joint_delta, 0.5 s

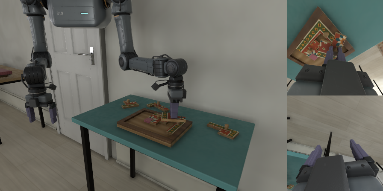R joints 0 0 -28 92 -1 -92 29, 387 -60 66, 0 0 -100, 0 -100 0, 94. L joints 3 4 41 93 6 -97 49, 347 532 103, 0 0 -100, 99 11 0, 16. Torso joints 530. Base. Camera 1090 467 434, -94 -9 -32, -9 100 0

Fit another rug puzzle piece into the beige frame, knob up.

L441489401562693489800484 B500500500
